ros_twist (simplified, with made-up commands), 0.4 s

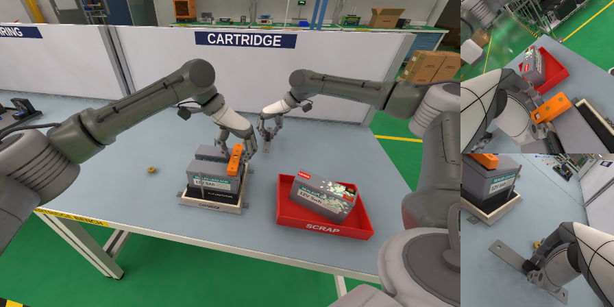R 659 -431 54, 0 0 -100, 56 83 0, 9, tips 16 37 134, 24 62 135, 7 61 136, -11 60 131. L 514 -220 126, 0 0 -100, 60 80 0, 30, tips 15 -27 134, 26 -73 135, 6 -73 135, -11 -72 132. Base. Head -24 39. Camera 135 -38 484, 71 -31 -63, -40 -92 0

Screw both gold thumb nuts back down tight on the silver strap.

right_twist: {linear: {x: -0.034, y: 0.102, z: 0.151}, angular: {x: 0.00, y: 0.00, z: 0.02}}
right_gripper: {position: 0.000}
right_thumb: {thumb_x: 0.000, thumb_y: 0.000, thumb_z: 0.000}
right_index: {index_x: 0.000, index_y: 0.000, index_z: 0.000}
right_middle: {middle_x: 0.000, middle_y: 0.000, middle_z: 0.000}
right_ring: {ring_x: 0.000, ring_y: 0.000, ring_z: 0.000}
left_twist: {linear: {x: 0.012, y: 0.016, z: 0.066}, angular: {x: 0.00, y: 0.00, z: 0.06}}
left_gripper: {position: 0.036}
left_thumb: {thumb_x: 0.000, thumb_y: -0.005, thumb_z: -0.001}
left_index: {index_x: -0.003, index_y: 0.001, index_z: -0.001}
left_middle: {middle_x: 0.000, middle_y: -0.001, middle_z: -0.001}
left_ring: {ring_x: 0.000, ring_y: -0.001, ring_z: 0.000}
cmd_vel: {linear: {x: 0.000, y: 0.000}, angular: {z: 0.000}}
head: {pan: 0.00, tilt: 0.00}
